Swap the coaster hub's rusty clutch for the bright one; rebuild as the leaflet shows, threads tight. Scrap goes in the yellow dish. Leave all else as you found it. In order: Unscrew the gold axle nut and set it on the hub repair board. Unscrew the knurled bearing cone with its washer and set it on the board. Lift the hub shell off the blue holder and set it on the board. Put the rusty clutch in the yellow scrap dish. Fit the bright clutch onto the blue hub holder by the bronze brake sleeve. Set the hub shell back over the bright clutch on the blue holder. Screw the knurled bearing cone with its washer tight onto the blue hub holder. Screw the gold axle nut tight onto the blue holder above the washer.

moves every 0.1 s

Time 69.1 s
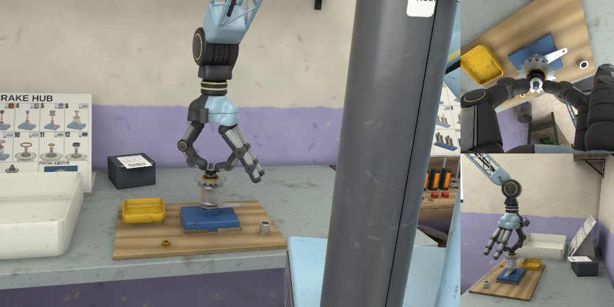C515 R494573483500600500597500477019t500476658i530607671m500518660r470614666e530433399

R501499501500450501500i500501500r500492505
R500499501500450500500i500503498r500492505
R500499501500450500500i500503498r500492505
R500499501500450501500r500492505
R500499501500450501500i500498501r500492504
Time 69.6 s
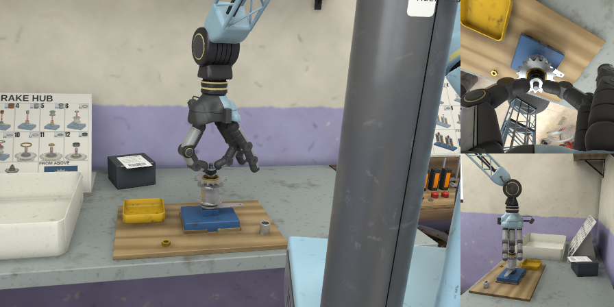C515 R494573483500600500579500561018t500476658i530608670m500518660r470602673e539433404

R500500501500450501500
R500500501500450500500
R500499501500450500500i500497502r500496502e520502511
R499499500500450501500
R500500500500450501500
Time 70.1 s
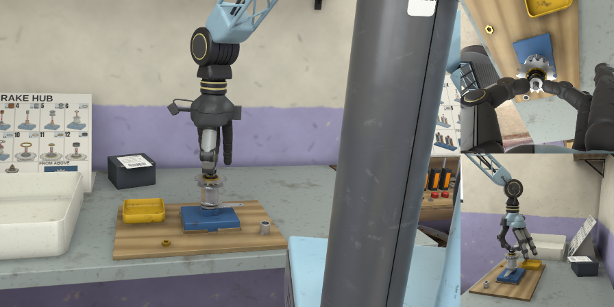C515 R493573483500600500501500600018t500476658i530604673m500518660r470595676e549434409

R499500500500450501500
R499499500500450500500i500501499
R499499500500450500500
R500500500500450500500
R500500500500451501500i500498501
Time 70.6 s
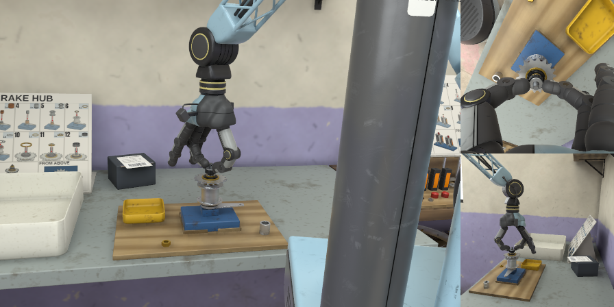C515 R493573483500600500423500564018t500476658i530604672m500518660r470594677e557436415

R500499500500451501500
R500499499500450500500i500496502e521508513
R500500499500450500500
R500500499499450500500
R500499499499450500500i500497501
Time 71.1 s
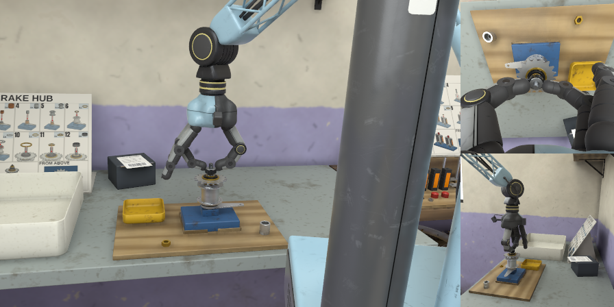C515 R493573483500600500402500480018t500476658i530600674m500518660r470594677e567440421

R500499499500450500500
R501500499500450501500
R501499499500450500500i500497501
R501499500500450500500
R501499500500450500500
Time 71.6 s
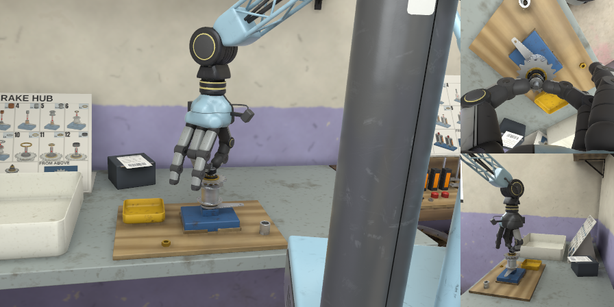C515 R493573482500600500454500411018t500477658i530596676m500518660r470594677e576445427

R501499500500451500500e521517514
R501499500500452500500
R501499500500452500500
R501499500500452500500
R501499500500452500500
